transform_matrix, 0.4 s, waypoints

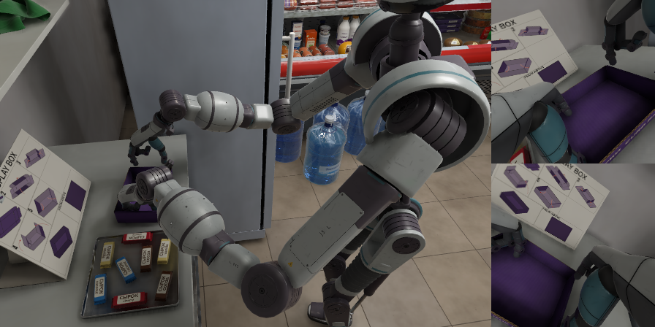R 791 -93 82, -1 0 -100, 98 18 -1, 56, tips 15 5 153, 21 108 155, 9 54 93. L 759 89 22, -2 -20 -98, -100 8 0, 55, tips 17 -5 153, 20 -108 155, 9 -54 93. Base. Camera 276 881 948, 12 -75 -65, -99 -15 -1
right matrix: -0.182 0.983 -0.006 0.791 0.983 0.182 0.002 -0.093 0.004 -0.006 -1.000 0.082; gripper: 0.056; thumb: 0.015 0.005 0.153; index: 0.021 0.108 0.155; middle: 0.009 0.054 0.093
left matrix: -0.081 -0.997 -0.019 0.759 -0.975 0.083 -0.205 0.089 0.205 0.002 -0.979 0.022; gripper: 0.055; thumb: 0.017 -0.005 0.153; index: 0.020 -0.108 0.155; middle: 0.009 -0.054 0.093
base: 0.000 0.000 0.000

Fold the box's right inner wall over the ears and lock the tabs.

right matrix: -0.183 0.983 -0.007 0.793 0.983 0.183 -0.002 -0.092 -0.001 -0.007 -1.000 0.068; gripper: 0.053; thumb: 0.021 0.008 0.153; middle: 0.008 0.054 0.093
left matrix: -0.096 -0.995 -0.017 0.759 -0.974 0.098 -0.206 0.092 0.207 -0.004 -0.978 0.007; gripper: 0.040; thumb: 0.013 -0.010 0.153; index: 0.022 -0.107 0.155
